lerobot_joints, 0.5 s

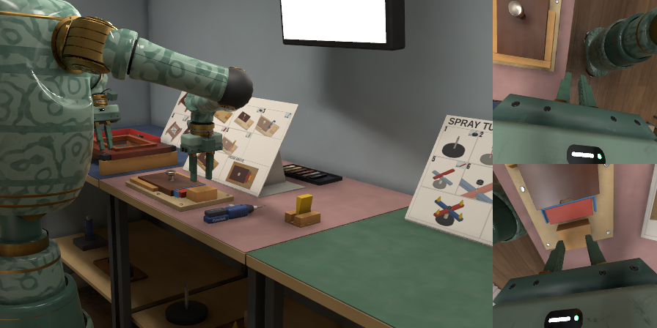R joints 73 43 -90 103 99 -93 14, 442 -196 80, -1 2 -100, 97 -25 -1, 40. L joints 74 49 -87 117 109 -80 -22, 375 129 134, -11 -36 -93, -95 32 -1, 15. Torso joints 367. Base. Camera -733 -1250 486, 77 59 -23, 61 -79 1
{"right_j1.pos": 73.2, "right_j2.pos": 43.4, "right_j3.pos": -89.8, "right_j4.pos": 102.9, "right_j5.pos": 99.4, "right_j6.pos": -93.3, "right_j7.pos": 13.9, "right_grip.pos": 36, "left_j1.pos": 74.2, "left_j2.pos": 49.3, "left_j3.pos": -87.3, "left_j4.pos": 117.0, "left_j5.pos": 108.7, "left_j6.pos": -79.5, "left_j7.pos": -21.6, "left_grip.pos": 14, "t1.pos": 366.7, "forward.pos": 0.0, "left.pos": 0.0, "turn_left.pos": 0.0}

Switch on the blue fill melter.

{"right_j1.pos": 70.7, "right_j2.pos": 63.8, "right_j3.pos": -87.4, "right_j4.pos": 109.7, "right_j5.pos": 99.9, "right_j6.pos": -89.9, "right_j7.pos": 2.3, "right_grip.pos": 0, "left_j1.pos": 74.2, "left_j2.pos": 49.3, "left_j3.pos": -87.3, "left_j4.pos": 117.0, "left_j5.pos": 108.6, "left_j6.pos": -79.5, "left_j7.pos": -21.5, "left_grip.pos": 14, "t1.pos": 366.7, "forward.pos": 0.0, "left.pos": 0.1, "turn_left.pos": 0.0}
